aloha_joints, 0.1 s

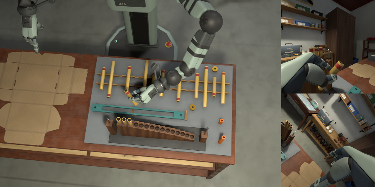R joints 165 16 33 55 78 -54 -65, 488 -278 534, 0 0 -100, 100 0 0, 60, tips 13 -11 103, 13 88 104, 5 37 63, -9 34 56. L joints 120 32 23 98 -40 -1 -17, 572 49 209, -1 -86 -52, -92 22 -33, 6, tips 13 -26 104, 13 -51 105, 6 -38 53, -9 -36 47. Torso joints 676. Base. Camera 1064 211 1664, -33 -8 -94, -10 99 -5
[2.087, 0.553, 0.399, 1.702, -0.694, -0.015, -0.299, 0.08, 0.013, -0.026, 0.104, 0.013, -0.051, 0.105, 0.006, -0.038, 0.053, -0.009, -0.036, 0.047, 2.888, 0.284, 0.572, 0.957, 1.367, -0.950, -1.135, 0.75, 0.013, -0.011, 0.103, 0.013, 0.088, 0.104, 0.005, 0.037, 0.063, -0.009, 0.034, 0.056, 0.676, 0.000, 0.000, 0.000]

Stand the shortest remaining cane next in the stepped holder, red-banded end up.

[2.047, 0.616, 0.464, 1.672, -0.692, 0.070, -0.129, 0.00, 0.014, -0.036, 0.101, 0.014, -0.041, 0.102, 0.006, -0.038, 0.052, -0.008, -0.036, 0.046, 2.888, 0.284, 0.572, 0.957, 1.367, -0.949, -1.135, 0.74, 0.013, -0.010, 0.103, 0.013, 0.089, 0.104, 0.005, 0.037, 0.062, -0.009, 0.034, 0.056, 0.676, 0.000, 0.000, 0.000]
